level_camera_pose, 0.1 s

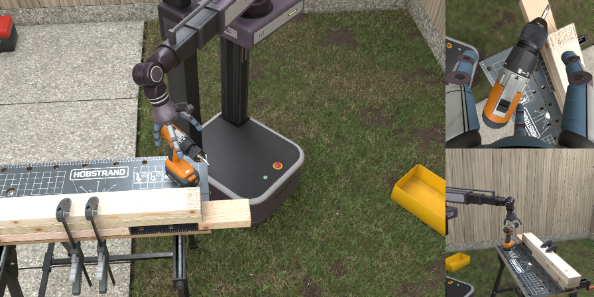R -156 1163 1123, 31 92 -22, -75 10 -65, 142, tips 0 -82 146, 71 41 147, -71 41 147. Camera 2145, -1 73 68, 100 1 0
R461791531531592478425510435142t500500500i500500500m500500500

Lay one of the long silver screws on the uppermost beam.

R461783531532592477425510435142t500500499m501499500
